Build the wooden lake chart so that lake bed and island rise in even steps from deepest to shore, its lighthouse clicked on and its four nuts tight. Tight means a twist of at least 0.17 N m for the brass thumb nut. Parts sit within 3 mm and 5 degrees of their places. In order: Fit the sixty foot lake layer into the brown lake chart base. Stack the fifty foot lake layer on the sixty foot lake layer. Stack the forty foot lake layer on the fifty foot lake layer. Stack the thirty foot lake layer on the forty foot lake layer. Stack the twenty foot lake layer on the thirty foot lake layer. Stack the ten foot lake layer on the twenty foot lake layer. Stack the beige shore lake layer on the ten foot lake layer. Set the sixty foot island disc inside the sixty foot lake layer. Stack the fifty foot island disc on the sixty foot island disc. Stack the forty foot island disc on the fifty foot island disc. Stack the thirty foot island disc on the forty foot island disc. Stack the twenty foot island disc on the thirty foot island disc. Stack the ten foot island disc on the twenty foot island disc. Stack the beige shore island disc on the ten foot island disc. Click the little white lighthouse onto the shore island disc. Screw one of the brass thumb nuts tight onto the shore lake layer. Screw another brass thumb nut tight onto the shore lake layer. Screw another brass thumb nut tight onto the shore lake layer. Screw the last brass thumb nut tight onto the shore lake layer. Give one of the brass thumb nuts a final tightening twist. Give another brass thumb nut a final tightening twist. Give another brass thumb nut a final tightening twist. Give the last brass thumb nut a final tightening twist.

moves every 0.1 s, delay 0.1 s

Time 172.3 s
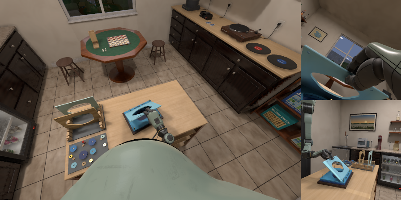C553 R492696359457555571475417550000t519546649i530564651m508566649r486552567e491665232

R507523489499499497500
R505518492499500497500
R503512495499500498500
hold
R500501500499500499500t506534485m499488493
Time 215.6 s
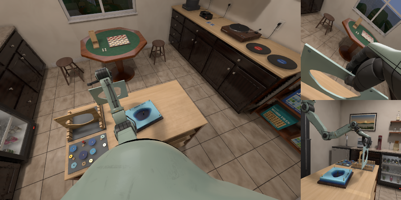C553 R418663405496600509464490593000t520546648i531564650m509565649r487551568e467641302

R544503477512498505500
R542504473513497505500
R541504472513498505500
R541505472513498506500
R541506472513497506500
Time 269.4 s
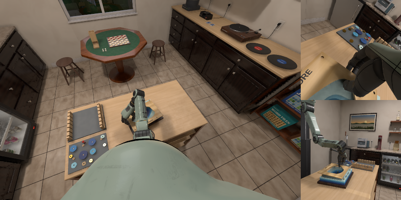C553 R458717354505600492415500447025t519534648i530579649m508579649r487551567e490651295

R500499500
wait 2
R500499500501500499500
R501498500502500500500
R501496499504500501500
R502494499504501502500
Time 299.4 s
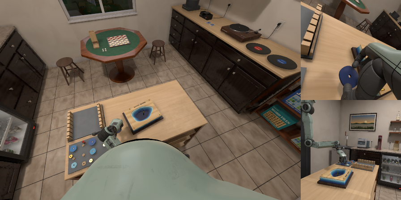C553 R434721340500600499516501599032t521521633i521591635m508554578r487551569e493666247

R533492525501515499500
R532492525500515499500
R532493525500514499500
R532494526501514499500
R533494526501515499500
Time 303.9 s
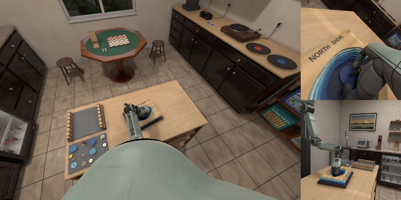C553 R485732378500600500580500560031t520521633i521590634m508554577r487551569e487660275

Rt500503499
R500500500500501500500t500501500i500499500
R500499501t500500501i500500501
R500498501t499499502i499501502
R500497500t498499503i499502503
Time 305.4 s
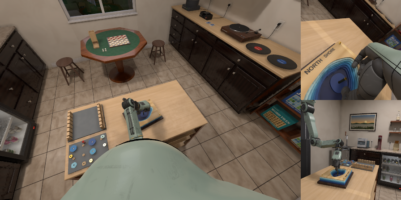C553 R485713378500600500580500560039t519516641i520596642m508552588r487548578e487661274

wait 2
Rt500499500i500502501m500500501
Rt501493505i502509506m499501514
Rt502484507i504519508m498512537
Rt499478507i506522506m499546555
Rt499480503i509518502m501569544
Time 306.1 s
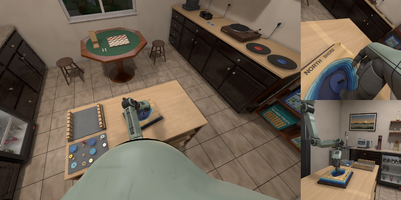C553 R485713378500600500580500560053t520508645i521607648m507553606r487548579e487661274

Rt501488500m502551521
Rt500494498m502530502
Rt500498499m501512499
hold
Rt500505501i501499500m500497500
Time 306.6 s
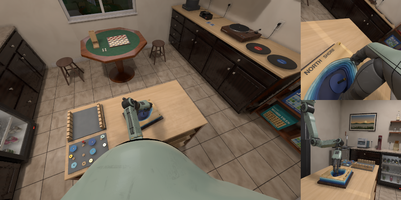C553 R485713378500600500580500560115t520488648i530624650m508622649r487548579e487661274

R496499498t500509501i501496500m500491500
R491498494t500512501i500493500m500488500
R481498488t499512501i500493499m500489501
R472498483t499511500m500489500
R463499478t500511500i500494499m500489500
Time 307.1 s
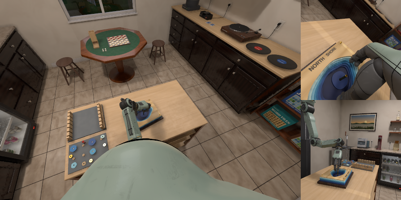C553 R480712375500600500580500560094t520500649i530614651m508612650r487548579e486661272

R458499474499499500500t500504500i500493500m500495500
R456500473t500504500i500490500m500495500
R456500473500499500500t500504500i500496500m500497500
R456500473t500503500i500497500m500497500
R456500473499499501500t501500500i501500500m500499500
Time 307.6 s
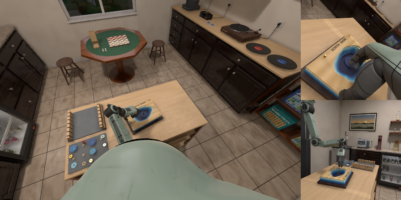C553 R458712362501600501580499560073t519510649i530603650m508601650r487548579e481662267

R455500473t500504500i500497500m500497500r500500499
R455501474499499501500t500501500i500499500m500499500r500500501
R455500474
R456500473499499501500i500499500m500501500r500500501
R456500473
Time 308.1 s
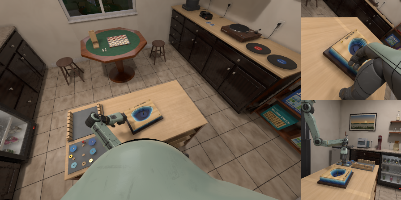C553 R433712347500600501579499562068t520513649i531601650m508599650r487548580e473661265

R455500473499499500500
R455502473499498500500i500499500
R456504474
R457507474
R457509474
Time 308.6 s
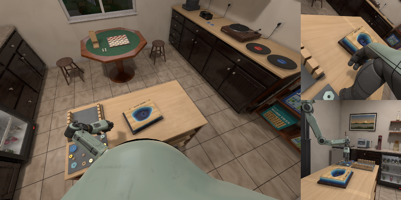C553 R408713332501600500577499563068t520512649i531600650m508599650r487548580e461657265

R458511475499499501500
R460512476
R468511481500499501500
R477509486
R487506492
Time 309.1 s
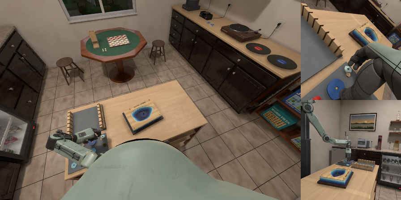C553 R386720318501600500577499564068t520512649i531600650m508599650r487548580e443648264

R495503496
R498501499
hold
hold
hold
R501504500
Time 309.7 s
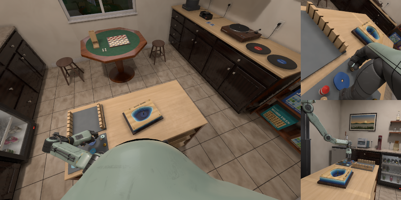C553 R383721317500600500577500564068t520512649i531600650m508599650r487548580e441647264

R501509501
R500514501
R500517500
R500516500
R500512500
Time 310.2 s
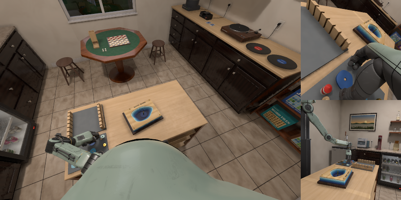C553 R383727317500600500577500564068t520512649i531600650m508599650r487548580e439645264

R500508500
R500505500
R500502500
hold
hold
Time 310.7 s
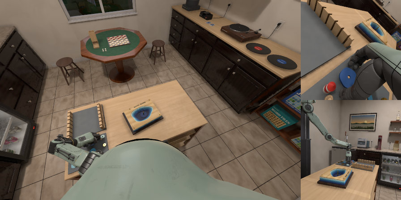C553 R383731317500600500576500564068t520512649i531600650m508599650r487548580e437644265

Rt500503500i500497500m500497500
Rt500505500i500496500m500495500
Ri500496500m500495500
Rt500504500i500495500m500495500
Rt500504500i500495500m500495500
Rt500504500i500495500m500495500
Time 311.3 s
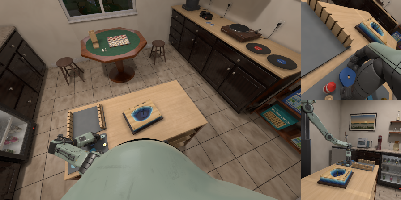C553 R383731317500600500577500564057t520518649i531594650m508593650r487548580e438644265

Rt500504500i500494500m500495500
Rt500504500i500494500m500495500
Rt499500500i500499500m500499500
Rt500506499i500498499m500498499r500500499
Rt501513498i499495499m500496498r500500496
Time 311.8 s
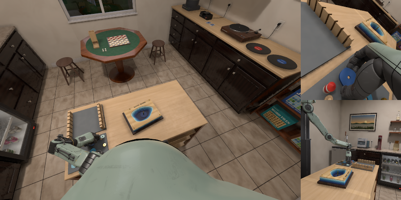C553 R383731317500600500577500564051t519519649i531589650m508589650r487548580e438644265

Rt501517497i499492498m500493498
Rr500500496
R500498500i499491498m500491498r500500497
R501495501i499491499r500500497
R502491501t501516498m500492498r500500497
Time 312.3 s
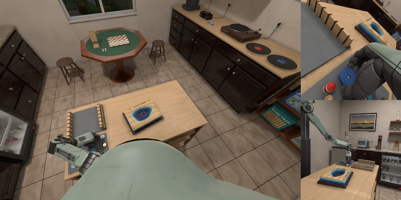C553 R383730317500600500577500564048t519522648i531588650m508588650r487548574e438644265

R507489504r500501497
R516486509500499499500
R526485515r500501497
R536486522500499500500
R542488526
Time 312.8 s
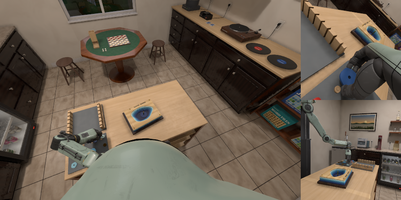C553 R391723322500600500576500565047t520522649i531587650m508588650r487549570e446650264

R545488527500499500500t502516497i499493499r500501498
R545489528
R546490528500499499500
R546492528t500516497r499501499
R546494528501499500500
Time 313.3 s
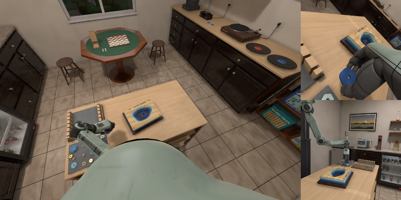C553 R416717337500600499574501567047t521522649i531588650m508588650r487551568e465658264

R546495528501499500500
R546495528501499499500
R545496528501499499500
R546497528
R546497528501499499500
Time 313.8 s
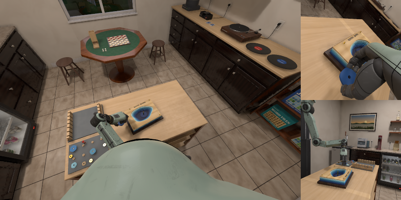C553 R442714353500600499573501568047t520522649i531588650m508588650r486551567e478662264

R546497528
R546498528500499500500
R546499528500499500500
R545500528501499499500
R544501528501499499500
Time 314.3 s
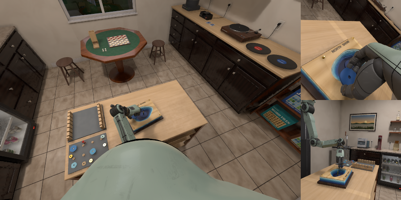C553 R467713368500600499571501570047t520522649i531588650m508588650r486551567e485663266

R539502524
R531503519501499500500
R520504513
R509503507
R502502502
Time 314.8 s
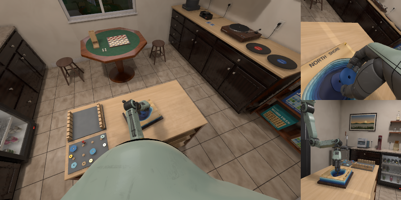C553 R484715378499600499570501571047t520522649i531588650m508588650r486551567e489662270

hold
R500500500
hold
hold
R500501500
R499502500
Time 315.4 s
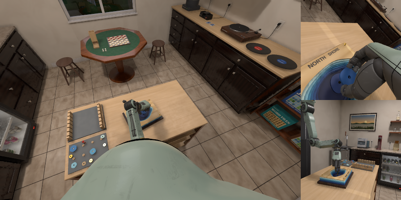C553 R485715378500600500570500571047t520522649i531588650m508588650r486551567e489662271

R499504500
R499505501
R500505501
R500505500
R500503500
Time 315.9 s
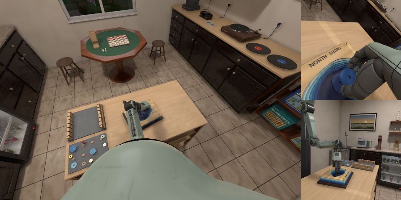C553 R484717378500600500570500571047t520522649i531588650m508588650r486551567e489662271

R500502500
R500501500
hold
hold
R500503500
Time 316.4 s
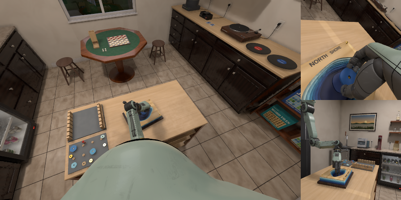C553 R484718378500600500570500571047t520522649i531587650m508588650r486551567e489662271

R500507500
R500512500
R500514500t499516497
R500514500
R500512500
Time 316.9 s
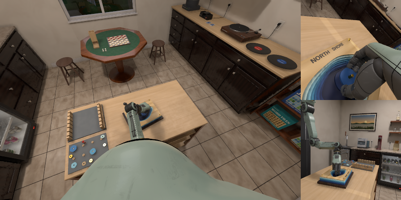C553 R484724378500600500570500571047t520522649i531587650m508588650r486551567e489662271

R500508500
R500504500
R500502500
hold
hold
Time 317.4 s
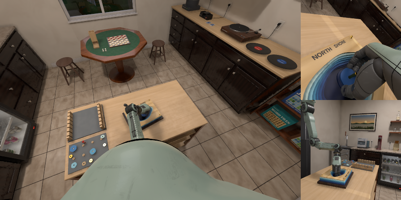C553 R484727378500600500570500571047t519522649i531587650m508588650r486551567e489662271

hold
Rt500508499i500496499m500496499
Rt501500500i500499500m500499500
Rt500499500i500501500m500501500
R500499500
R500498500t499500500i500502500m500501500
R500495500t500499500m500501500
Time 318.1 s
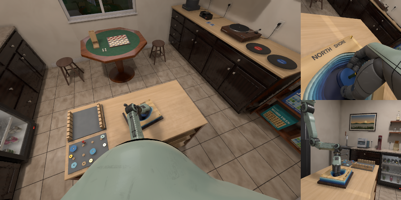C553 R484727378500600500570500571051t519520649i531589650m508590650r486551567e489662271

R500487500t500496500i500505500m500505500r500500501
R498479499500499500500t500494500i500508500m500507500r500498506
R492473495500496500500t500496500i500506500r501497508
R484473490500493500500t500499500r501497508
R472480484500488500500r500499506
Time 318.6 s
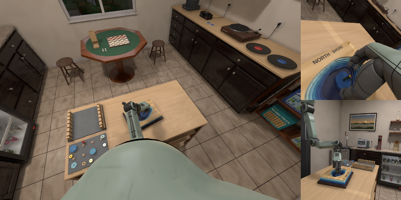C553 R482717377500600500567500574063t519515649i531596650m508597650r486549574e489662269

R461488479500483500500r500500505
R456495476499480500500
R453499474499479500500
R452501473500479500500
R452501473500479501500
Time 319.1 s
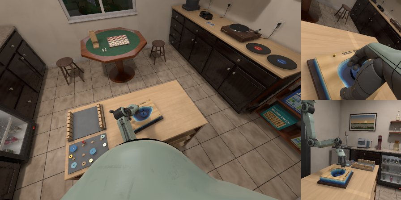C553 R459712365501600500539500592062t519515649i531596650m508597650r487548580e489664259

R451500474499478501500
R451501473499478501500
R451501473500478501500
R452501473499478501500
R452501473499479501500
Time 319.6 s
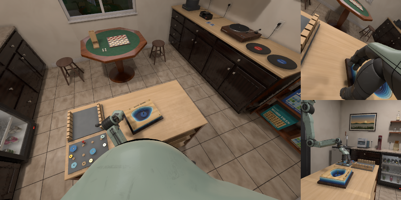C553 R430712349501600500494500600062t519515649i531596650m508597650r487548580e489665252

R451500474499479501500
R451501474499478501500
R451501474500478501500
R452501473500478501500
R451500473499478501500
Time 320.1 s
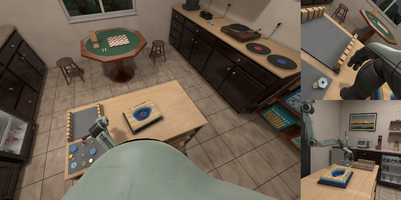C553 R406712336501600501459500591062t519515649i531596650m508597650r487548580e486665252

R452501473499479501500
R451501474499479501500
R451504474499479501500
R452506474499479501500
R453509474499478501500
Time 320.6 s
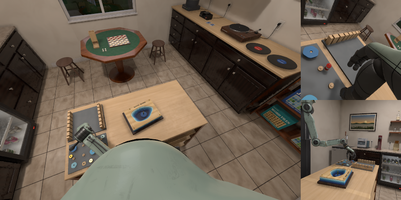C553 R380713321501600500426501568062t519515649i531596650m508597650r487548580e477663256

R452510474500478501500
R453511474500479501500
R455510476499481501500
R463510480499484501500
R473508485499488501500
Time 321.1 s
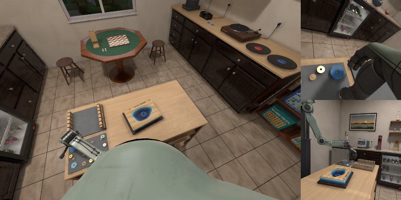C553 R355719308501600500406501535062t519515649i531596650m508597650r487548580e462658261

R485506492499493501500
R493504497
R498502499500499501500
hold
hold
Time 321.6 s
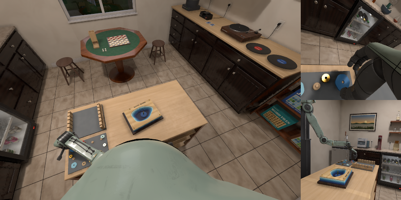C553 R349721304501600500403501525062t519515649i531596650m508597650r487548580e455655263

hold
R501504501
R502508501
R502513501
R502517501
R502516500
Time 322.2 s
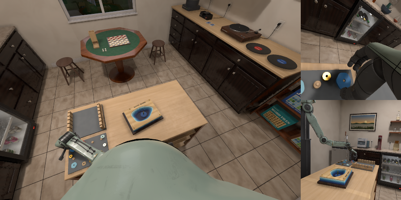C553 R349725305501600500403501525062t519515649i531596650m508597650r487548580e455655264

R501513500
R500509500
R500504500
R500502500
hold
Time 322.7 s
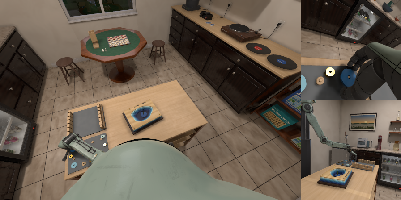C553 R350731305501600500403501525062t519515649i531596650m508597650r487548580e455654264

hold
hold
Rt501504500i500496500m500496500
Rt501505500i500495500m500495500
Ri500495500m500495500
Rt500504500i500494500m500495500
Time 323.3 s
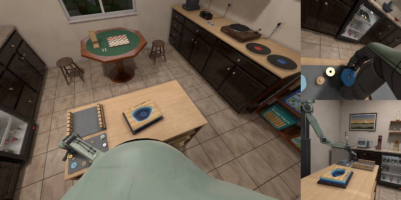C553 R350731305500600500403501525055t520519649i531593650m508593650r487548580e455654264

Rt500504500i500494500m500495500
Rt500504500i500494500m500495500
Rt500504500i500494500m500495500
Rt500499500i500499500m500495500
Rm500495500
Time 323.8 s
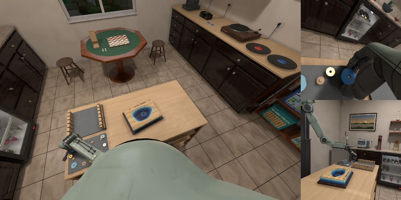C553 R350731305500600500403501525044t520522649i531585651m508586650r487548580e455654264

Rt500505499i499496499m500499499
Rt501512499i499493499m500498499r500500497
Rt501517497i499491498m500495498r500500496
R500499500t501517497i499491498m500494498
R500498500t501517497i499490498m500493498r500500497
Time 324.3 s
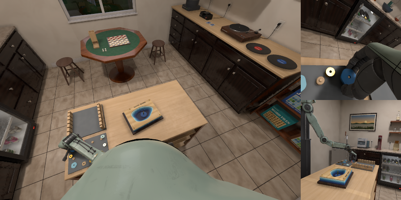C553 R350731305501600500403501525042t520524649i531584650m508585650r487548576e455654264

R501495500r500500497
R502491501r500500497
R507487504500501501500r500501497
R515483508500503500500r500501497
R525481514500504500500
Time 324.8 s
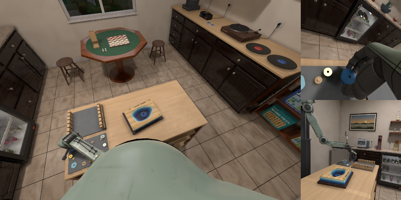C553 R352727306500600500404500527041t519524649i531584650m508585650r487549572e457655263

R534480519500505500500r500501497
R541483523500506500500
R544486525500507500500
R546490525499507499500r500502499
R547495526500507499500
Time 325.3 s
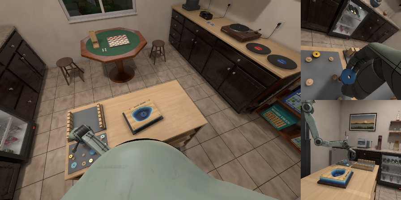C553 R372717317499600500407499537041t519524649i531584650m508585650r487550568e471661260

R547497527500507499500
R548498527500507499500
R548499527500507499500
R548500526500507499500
R547499526500507499500
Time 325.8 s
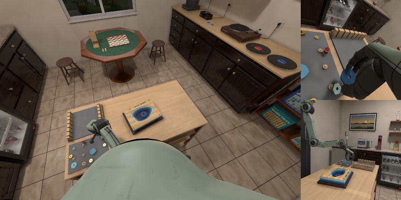C553 R399715331499600500413500549041t519524649i531584650m508585650r487552568e484664257

R547499526500507499500
R547499527500507499500
R548499527500507499500
R548498527500507499500
R547498527501508499500
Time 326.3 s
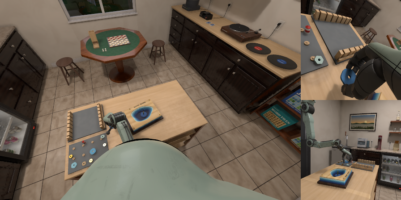C553 R425715345499600499420500560041t519524649i531584650m508585650r487552568e490665255

R547499527501508499500
R547499526500507499500
R547498526500507499500
R547498527500507499500t503516497
R547499527500507499500
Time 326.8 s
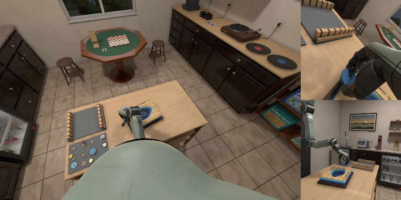C553 R451714360499600500429500571041t519524649i531584650m508585650r487552568e493665258

R547500526500507499500
R546500526501507499500
R546501525501507499500
R540502522500506499500
R531503518500505500500
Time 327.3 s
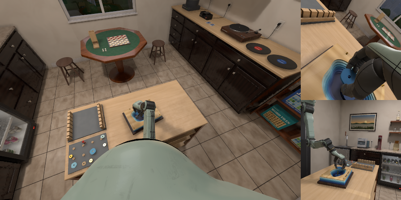C553 R477714374500600500439500579041t520524649i531584650m508584650r487552568e497663266

R520503512
R510502506500502499500
R503502502
R500501500
hold
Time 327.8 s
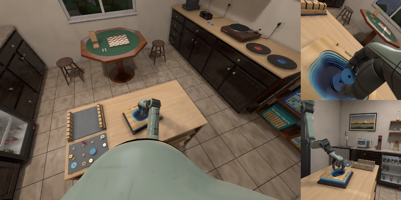C553 R485715378500600499443500582041t520524649i531584650m508584650r487552568e499662271

hold
R500501500t500516497
R499502500
R499503500
R499505501
R499505501
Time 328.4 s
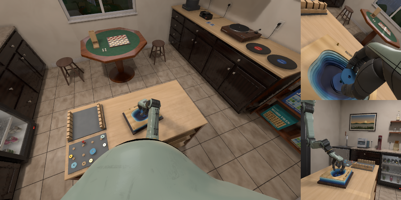C553 R484716378500600499443500582041t519524649i531584650m508585650r487552568e499662271

R500505500
R500504499
hold
R500503500
hold
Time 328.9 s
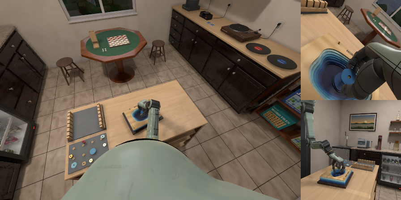C553 R484718378500600499443500582041t519524649i531584650m508585650r487552568e499662271

hold
R500499500
hold
hold
R500504500
